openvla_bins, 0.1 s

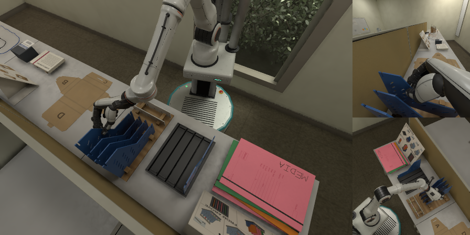R -326 55 758, -33 86 38, -84 -45 28, 0, tips 21 56 176, 33 77 178, 9 77 178, -14 57 90, -30 56 81. Base. Camera 874, -5 -50 -86

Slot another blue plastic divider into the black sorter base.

127 118 112 128 128 128 0 128 128 128 128 128 128 128 128 128 128 128 127 128 128 128 128 128 128
